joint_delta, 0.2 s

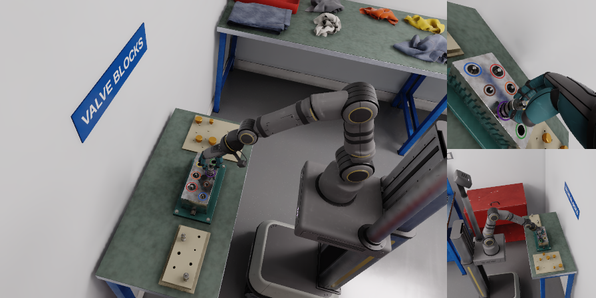R joints -12 13 -5 117 11 13 -13, 510 76 125, -1 0 -100, 99 17 -1, 18, tips 13 24 104, 20 54 105, 6 54 105. Torso joints 581. Base. Camera 391 687 1018, 8 -62 -78, -97 -24 9

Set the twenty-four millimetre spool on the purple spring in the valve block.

R508509508504507487492485t501513496i499494499m500494498 B500500500
